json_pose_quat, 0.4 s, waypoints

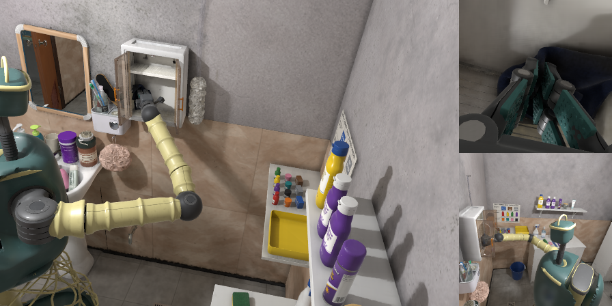R 681 310 1313, 25 97 0, 0 0 -100, 7. Base. Camera 14 -1268 2110, 52 65 -55, 82 -57 11
{"arm": {"position": [0.681, 0.310, 1.313], "rotation": [0.702, -0.701, 0.090, -0.090], "gripper": 0.007}, "base": [0.000, 0.000, 0.000]}

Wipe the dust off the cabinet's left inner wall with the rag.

{"arm": {"position": [0.669, 0.321, 1.305], "rotation": [0.703, -0.700, 0.093, -0.090], "gripper": 0.004}}
